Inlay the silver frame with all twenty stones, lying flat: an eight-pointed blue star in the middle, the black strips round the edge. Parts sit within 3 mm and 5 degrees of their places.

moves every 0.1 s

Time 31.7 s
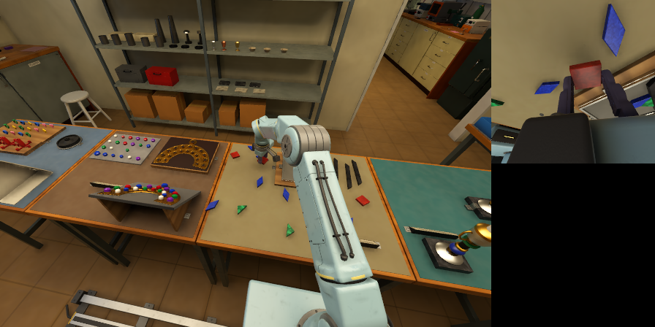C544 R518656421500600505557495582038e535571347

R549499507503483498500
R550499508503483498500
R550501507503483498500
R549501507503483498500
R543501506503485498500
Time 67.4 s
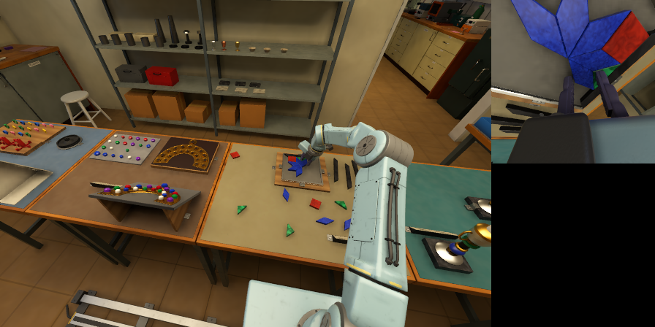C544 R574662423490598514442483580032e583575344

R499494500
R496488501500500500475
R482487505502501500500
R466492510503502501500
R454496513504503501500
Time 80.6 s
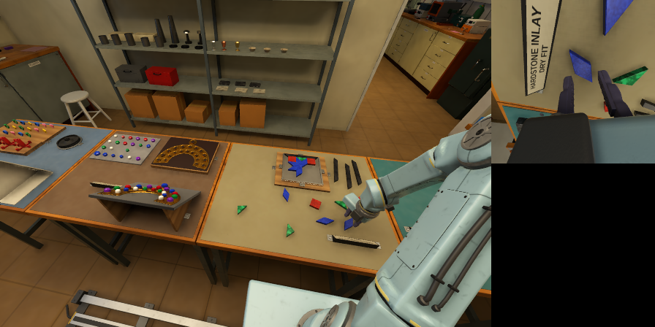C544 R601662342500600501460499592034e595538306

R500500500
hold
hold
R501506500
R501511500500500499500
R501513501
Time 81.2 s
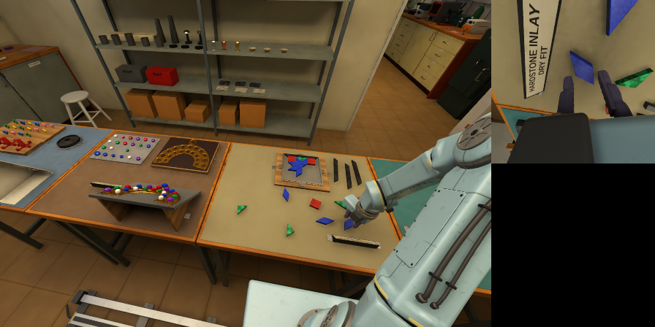C544 R601664342501600501460500592034e595540309

R499510501
R500507501
R499504501
hold
hold
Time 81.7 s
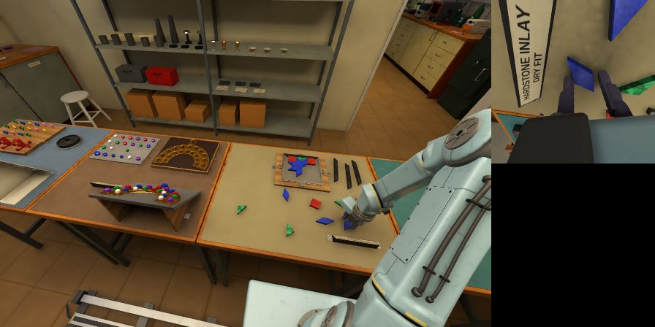C544 R601668343501600501460500592034e595542312

hold
R500500500500500500466
hold
hold
hold
hold
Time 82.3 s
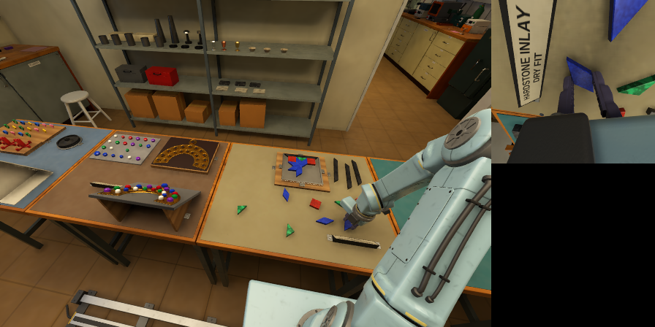C544 R601668343501600501460500592027e595542312

hold
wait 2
R500493501
R500486503e495492492
R496480513501502500500
R491478525502505500500
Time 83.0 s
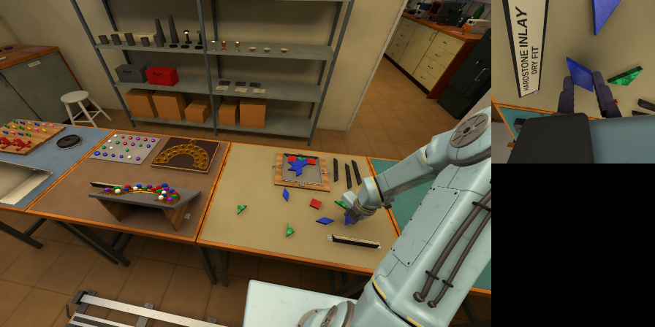C544 R600662345501600501461499592027e593539309

R488481537503508500500
R485487545503511500500
R483494551503512500500
R482498551504511500500
R483500551505511500500
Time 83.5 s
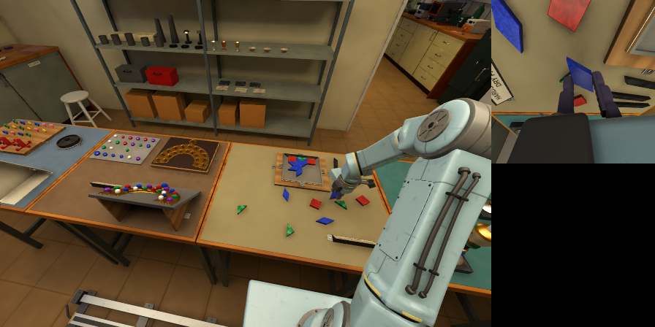C544 R591656372502600508481493598027e586541317

R483500551505511500500
R483500552504512500500
R483500552504512500500
R483501551505511501500
R483501550505511501500
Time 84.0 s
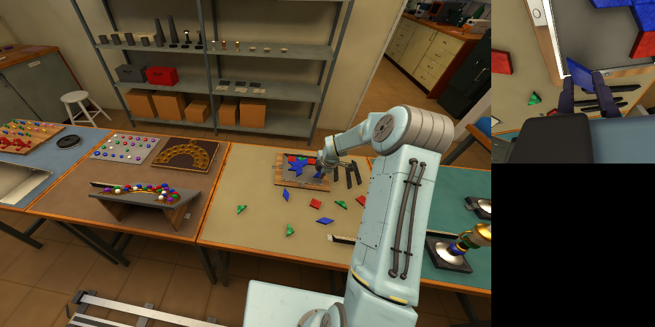C544 R581656400502599515503485599027e577551331

R484502546504510501500
R486502539504508501500
R491503527503506500500
R495503517502504500500
R497502508
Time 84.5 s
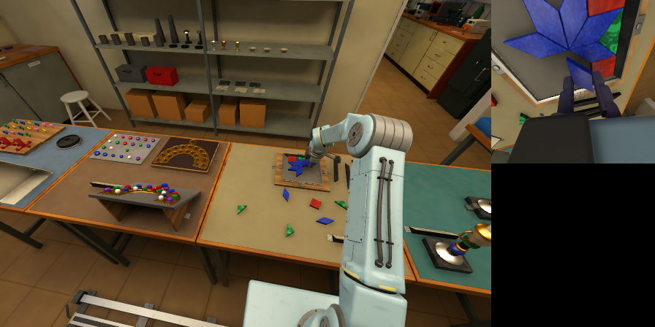C544 R575657416503598520515480597027e571560340

hold
hold
R501500500
hold
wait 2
R500503500
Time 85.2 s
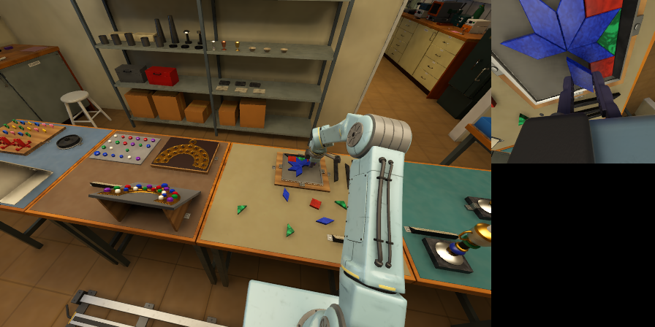C544 R576658416503598520515480597027e571561340

R500507500501501500500
R500508500
R499507500
R499505502
R498504502
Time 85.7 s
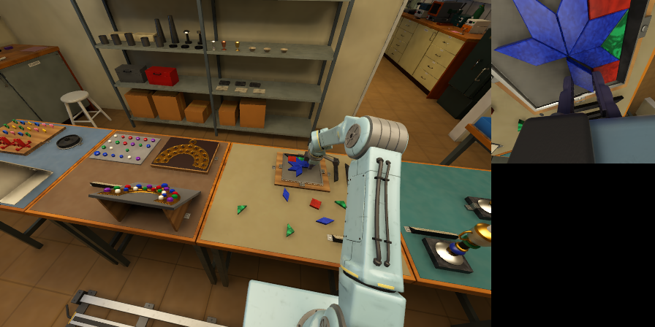C544 R575661416503598521516479596027e571563341

R499503501
R500503500500500500510
R500502500500500500505
hold
hold
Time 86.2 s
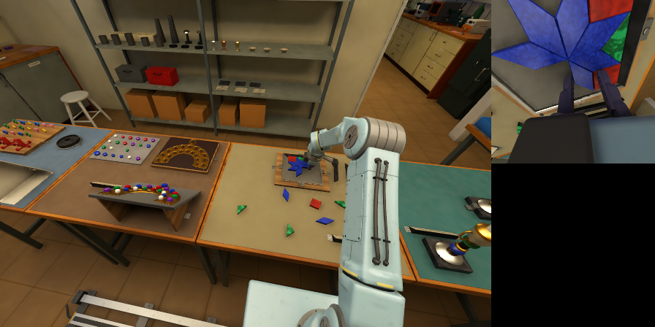C544 R575662417503598521516479596032e571563342

hold
hold
R500494500
R500488496
R500487481499501501503
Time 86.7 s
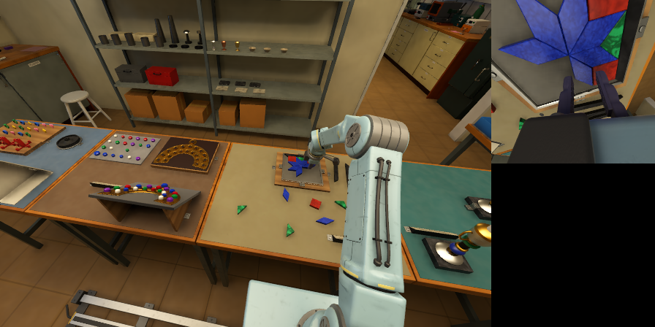C544 R575659415503598520516479596032e571562341

R500491464497503501500
R501494451496504501500
R500497445496504502500
R500499443495504502500
R500500444495505501500e497476479
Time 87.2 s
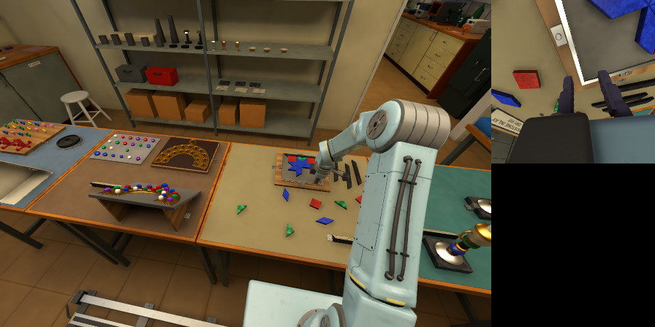C544 R575657387502599513524487596035e572547329

R500500443495505501500e496478479
R500500442495504501500e498480479
R501500442494504501500e500482479
R500501443494505501500e501484480
R500504449495505501500e501489485
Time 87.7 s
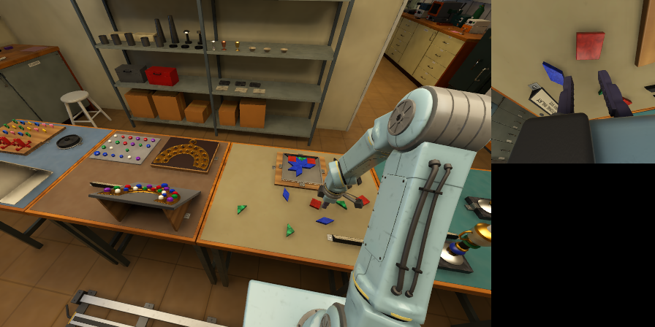C544 R576658357501600504532496594035e571536318

R500507457496503501500e501494492
R500510471497502501500
R500510484
R500507494
R500502498
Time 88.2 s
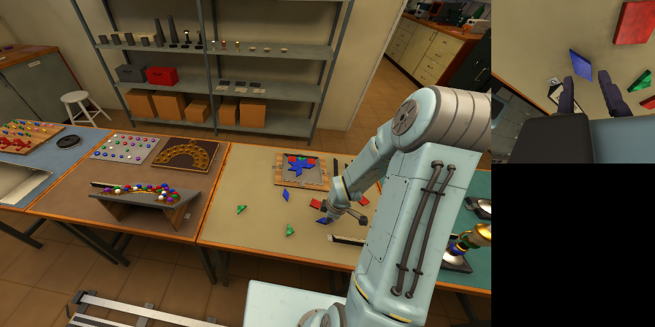C544 R576662345500600501535499594035e572535316

hold
hold
hold
R500506500
R499512500
R499513500
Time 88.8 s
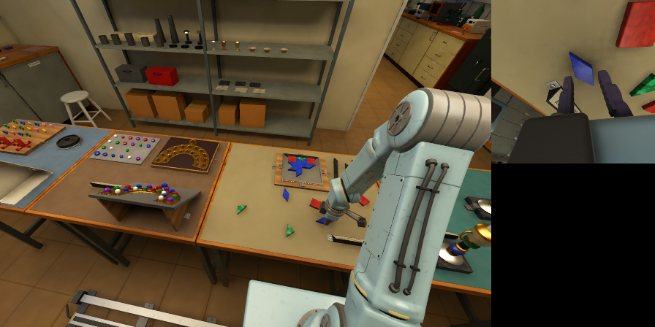C544 R576664345500600501535499594035e572537319

R500510501
R501507501
R501504502
hold
R500500500
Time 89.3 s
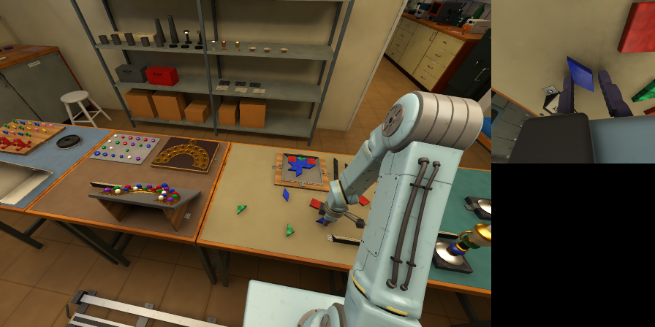C544 R576668346500600501535499594035e572540321

R500500500500500500465
hold
hold
hold
hold
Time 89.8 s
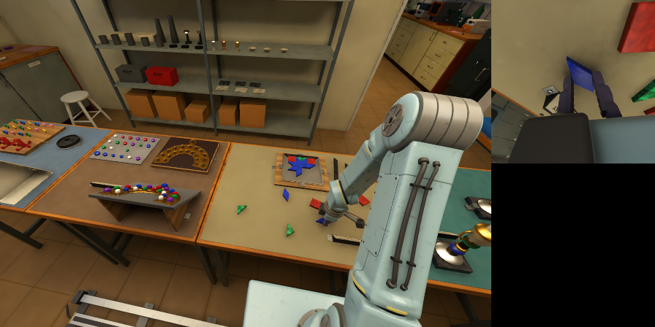C544 R576668346500600501535499594027e572540321

hold
R500494500
R499487502500501500500
R499481513501504499500
R499478526501507498500
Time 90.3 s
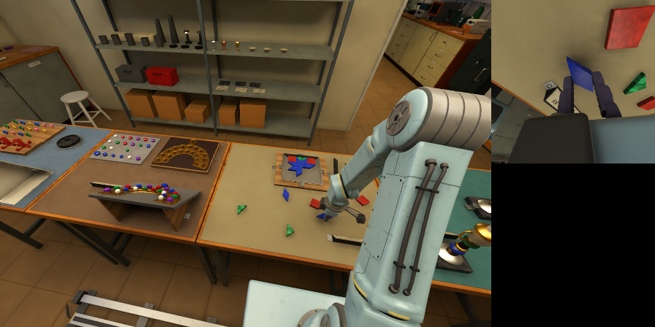C544 R576662350501600501539498592026e571536318

R498481538502510497500
R498486547503512497500
R497493552503513497500
R497497554503514497500
R497500554504514497500
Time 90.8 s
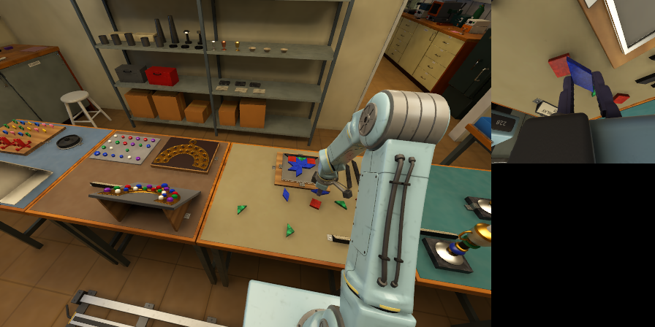C544 R574656373506600505557492582026e563540324

R497501554504514496500
R497501553504514496500
R497501552505513497500
R498502548505512498500
R498502541504510498500
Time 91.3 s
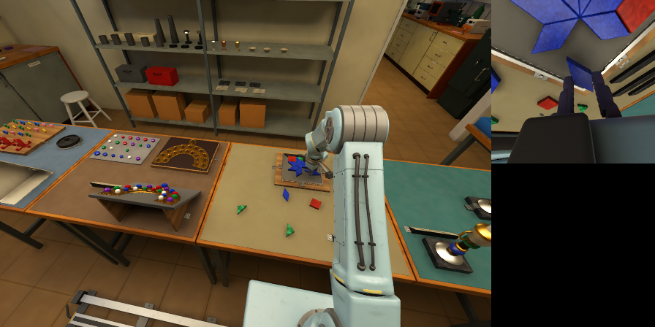C544 R572657404514599510576483562026e554553337

R498503529503507498500
R499503518502505499500
R500503508
hold
R500500500
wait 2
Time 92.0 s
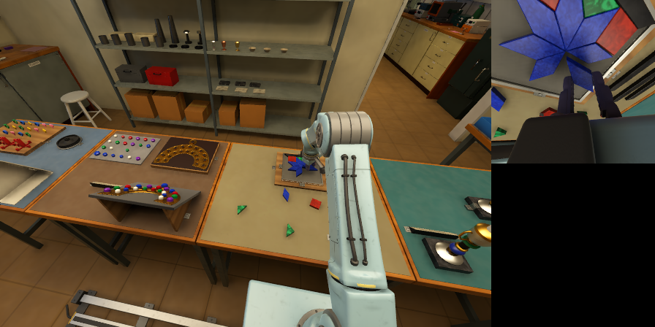C544 R572658410516598511580481557026e552559341

R500503500
R501506500
R500508500
R500507500
R499506501
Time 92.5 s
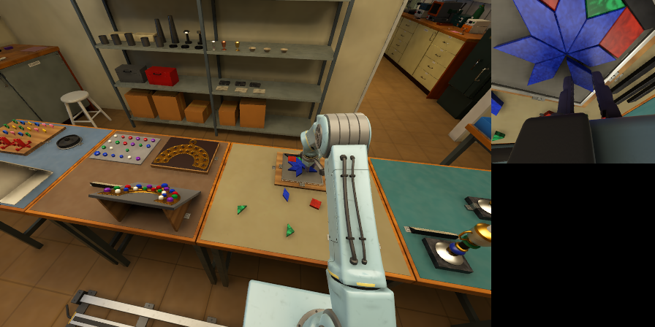C544 R572661411516598511580481557026e552560342

R499504502
R499503502
R500503501500500501510
R500502500500500501505
hold
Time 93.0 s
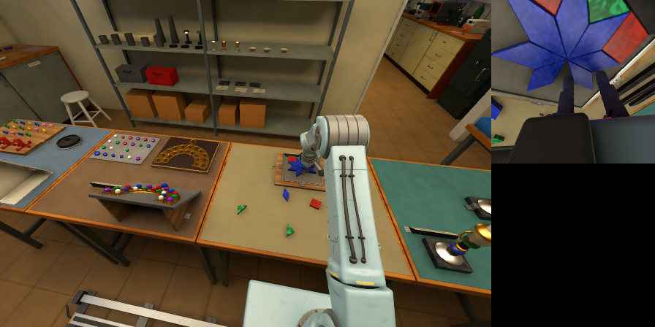C544 R571662411515598511580481557032e553562343

hold
hold
hold
R500494500
R497488497500501500500
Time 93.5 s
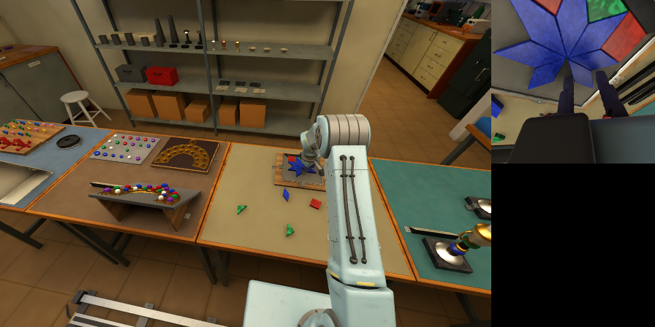C544 R571661411515598511580481557032e553561343

R487487486499502502503e489485490
R475491474498504504500e486480487
R466495466497505505500
R462498461497505505500
R460500459497505506500
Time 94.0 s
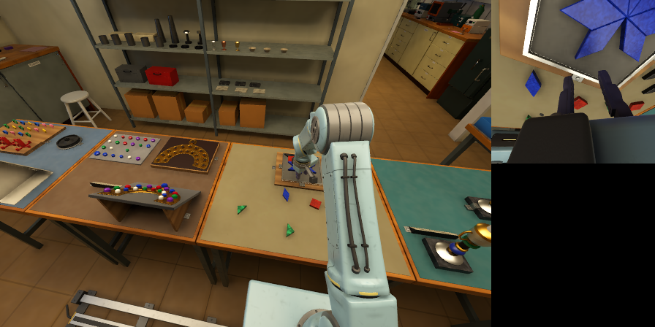C544 R556657395508599507585490551035e546551335

R461500459496506506500
R464503463496506505500
R468507469497505504500
R480510479498503503500
R490510488498501502500
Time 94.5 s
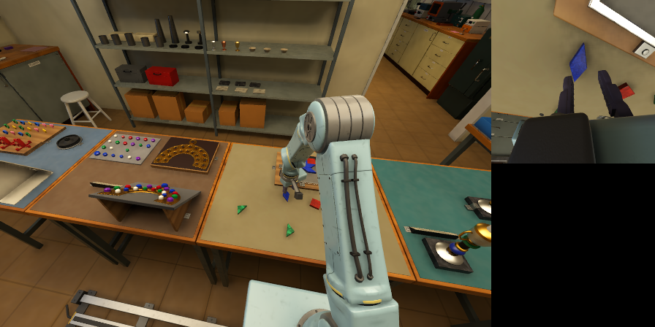C544 R540661378500600501590499544035e540544330

R495507495
hold
hold
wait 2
R501506500
R501511500
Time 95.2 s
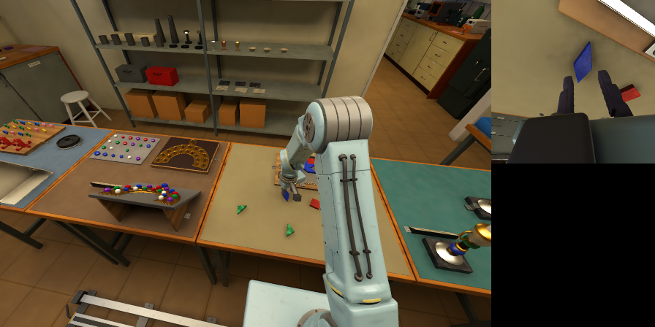C544 R539663378500600500590500544035e540546331

R500513500
R500510500
R501507501
R502504501
hold
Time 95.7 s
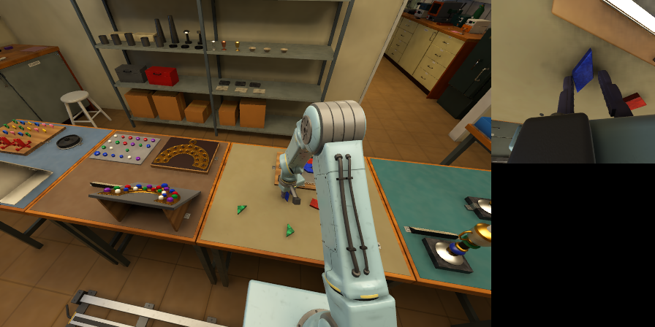C544 R540668378500600500590500544035e540549333

hold
R500500500500500500465
hold
hold
hold
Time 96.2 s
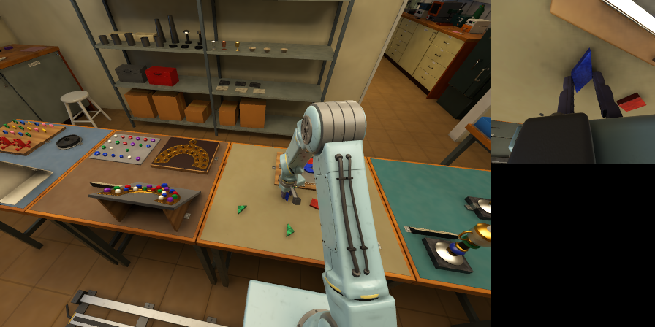C544 R540668378500600500590500544027e540549334

hold
hold
R500494500
R501488502
R507481507501499499500
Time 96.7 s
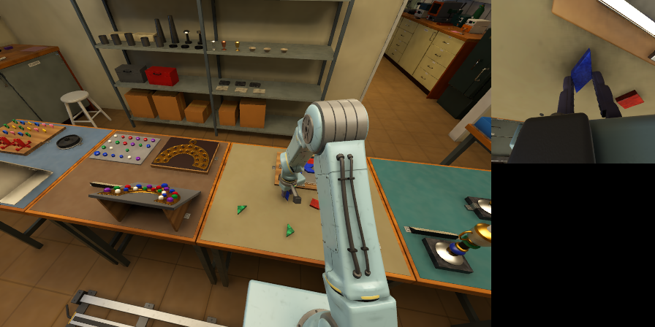C544 R540665378500600500590500544027e540547332

R515478515502497498500
R525480524503495496500
R532486531503495494500
R535493535504494493500
R536498536504494493500
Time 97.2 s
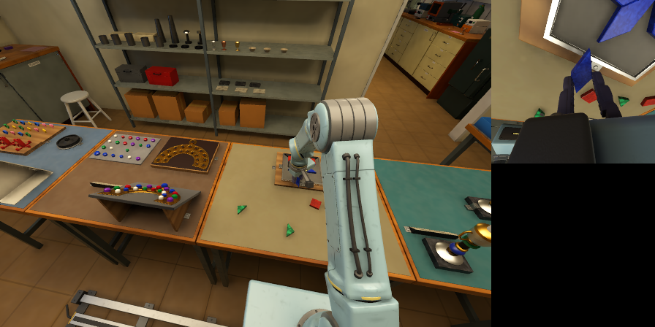C544 R552656390507600505586492550027e544547333

R532501532504494494500
R527503526503495495500
R519503518502497496500
R512504511502498498500
R505503505501499499500
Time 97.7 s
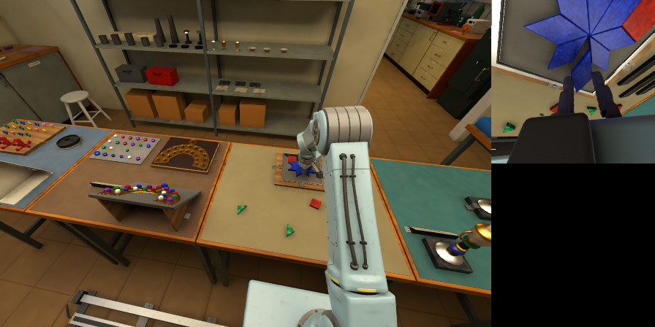C544 R567658404515598511580481557027e548554338

hold
hold
hold
hold
R500503499
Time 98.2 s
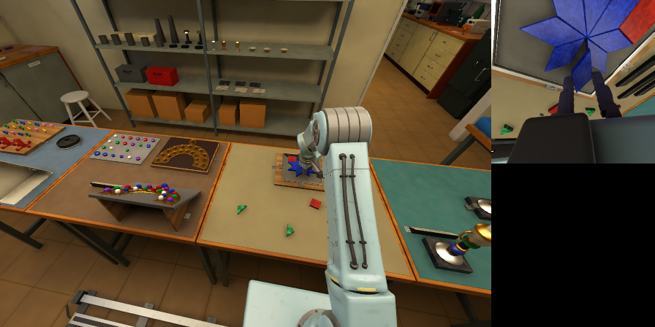C544 R567658405516598512580480557027e548555339

R500506499
R500508500
R499507501
R499506503
R499504504501499500500
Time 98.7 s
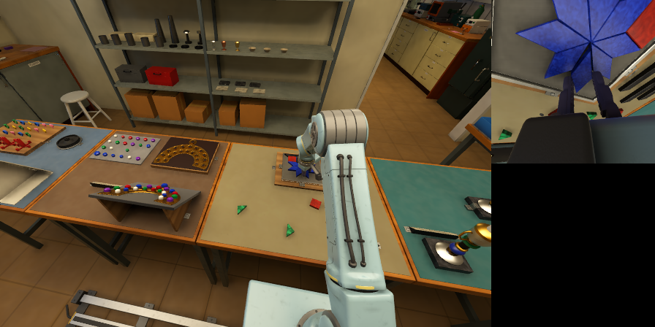C544 R567661405516598512580481557027e548557340

R499503503
R500503501500500500510
R500502500500500500505
hold
hold
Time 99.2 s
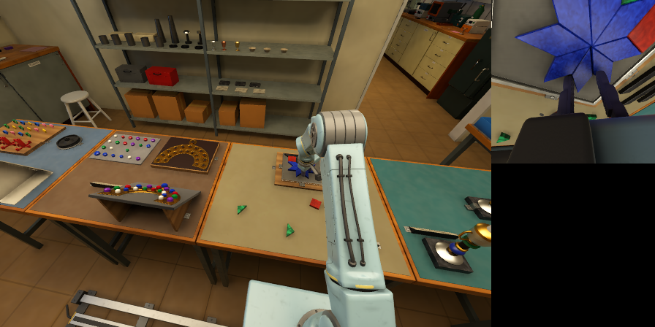C544 R567663406516598513579480558032e548558341

hold
hold
R500494500
R501489499
R509488489499499501503
R518490478497498503500
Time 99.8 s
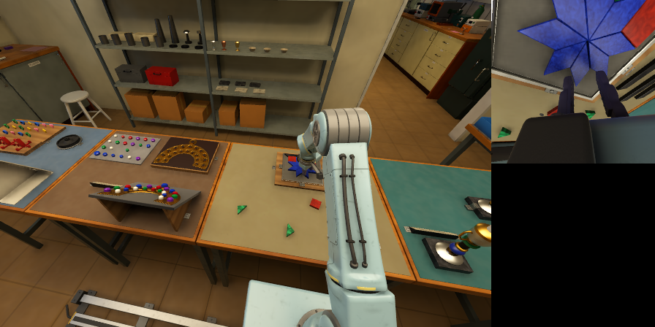C544 R568659404515598512579481558032e550555339

R526494468496497504500
R530497463496496504500
R532499460496496504500
R532500459496496505500
R532501460496496505500
